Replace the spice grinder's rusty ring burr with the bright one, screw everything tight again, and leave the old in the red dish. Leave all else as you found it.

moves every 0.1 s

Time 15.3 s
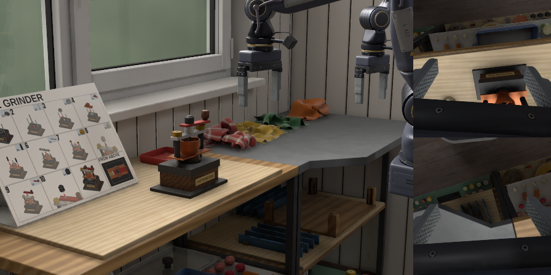C512 R619578719500600500429500430110e688485738 L534568655500600500429500430110e606489632

R501499500 L501499500
B501503502
R502500500 B505510507
B510520514
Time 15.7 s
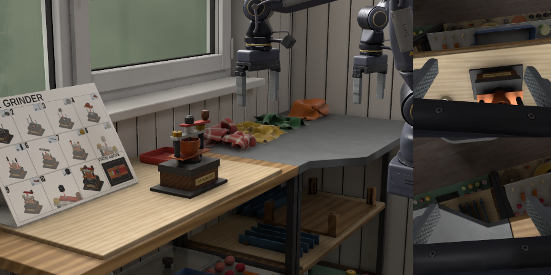C512 R616577718500600500430500429110e685486737 L532568652500600500430500429110e604489631

B514529521
B517539528
B520545533
B523552538
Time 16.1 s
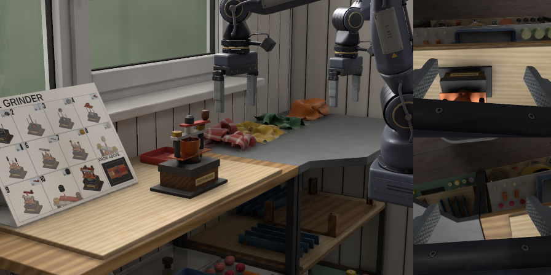C512 R594577704500600500436500423110e664486731 L516568631500600500436500423110e592489619

B526557541
B526559542
B527561544
B526559543
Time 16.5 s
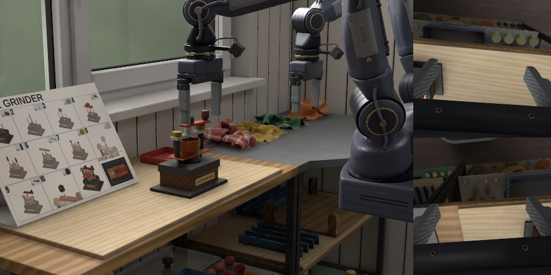C512 R564578682501600500447500415110e631486718 L496569599501600500447500415110e573489597

B525557541
L503498501 B523554538
B520546533
B518539529
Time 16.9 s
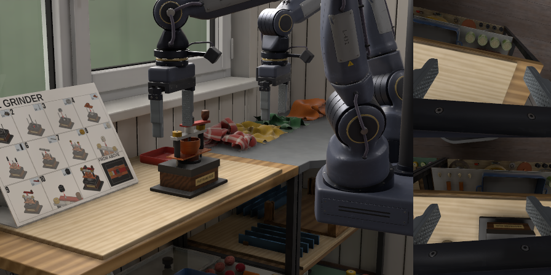C512 R542578659500600500457500410110e603485702 L483568570500600500457500410110e560489575

B515531523
B510521515
B505511508
hold
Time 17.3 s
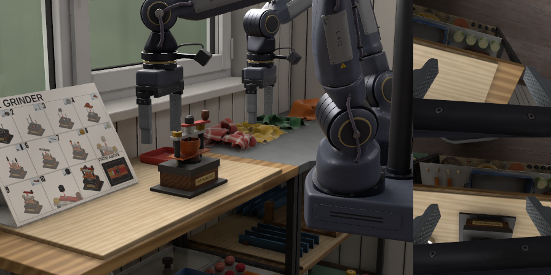C512 R534578651500600500460500408110e591485694 L479568559500600500460500408110e555488565

hold
hold
hold
hold
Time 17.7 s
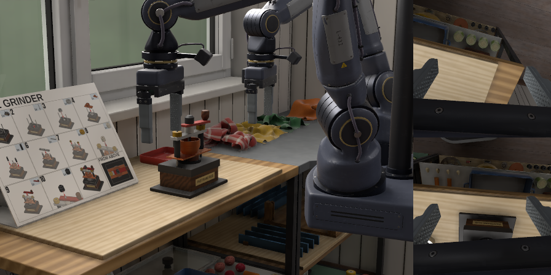C512 R534578651500600500460500408110e591486694 L479568559500600500460500408110e555489565

hold
hold
R495498508500506500460 L499500512500503500460
R488497515500513500460 L495502524500507500460
R484497519500517500460 L492503537500510500460
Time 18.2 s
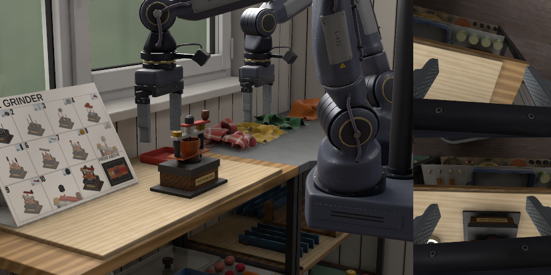C512 R532577654501600500452500412110e590486694 L478569564501600500456500410102e553489566

R484497519500518500500 L490504545500513501460
R484497519500517501460 L490505549500514501460
R484497520500517501460 L490504549500514500460
R484497520500518500469 L489504550500514500500
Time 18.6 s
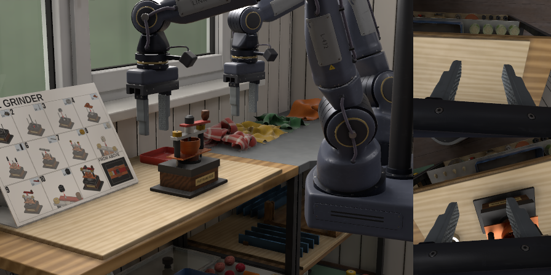C512 R524576663500600500430500428053e588486695 L473571584500600500439500421044e547490568

R484497520500518500500 L489505551500514500500
R484496519500517501500 L490505549500514500500
R484496519500517501500 L490504549500514501500
R484497519500517500500 L490504548501513501500
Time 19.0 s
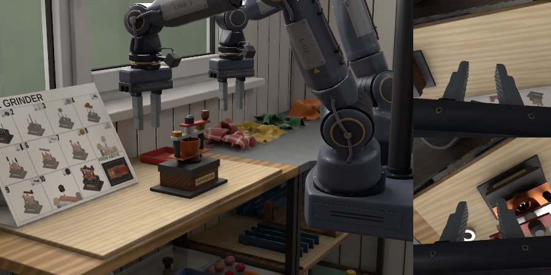C512 R516575671500600500414500449037e585488695 L468574606500600499423500436033e536494574

R483497520501518500500 L489505548501513500500
R484497519501518500500 L491504541500512500500
R484497518500517500500 L494502530500509501500
R484496519500517501500 L498500517
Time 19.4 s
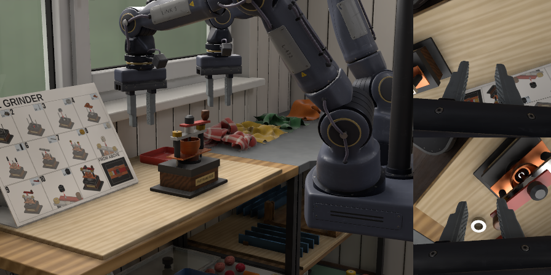C512 R508574679501600500403501475037e581489695 L463576624500600500413500450033e527498581

R484497520500517501500
R485497519500517500500 L501499500500500500500
R486497516500516500500
R492498509500509501500 L501500500
